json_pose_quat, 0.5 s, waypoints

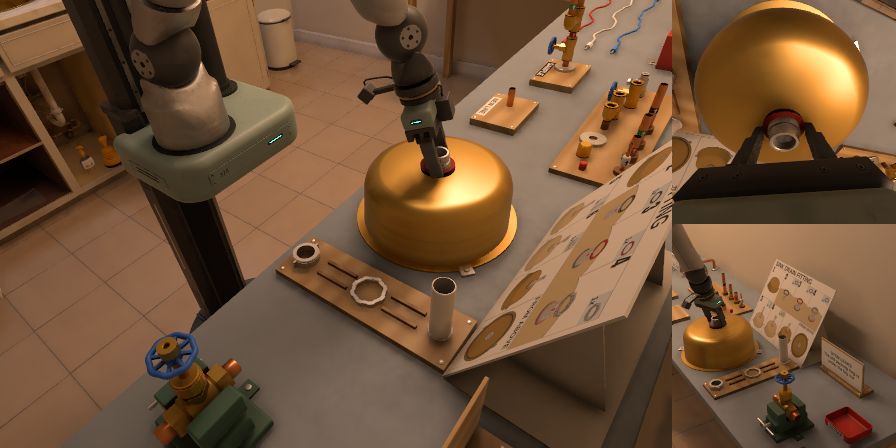R 476 192 128, 27 11 -96, -37 93 0, 59. Camera 790 -402 584, -52 53 -67, 77 63 -10
{"arm": {"position": [0.476, 0.192, 0.128], "rotation": [0.145, -0.186, 0.971, 0.028], "gripper": 0.059}}

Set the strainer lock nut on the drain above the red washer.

{"arm": {"position": [0.476, 0.192, 0.126], "gripper": 0.070}}
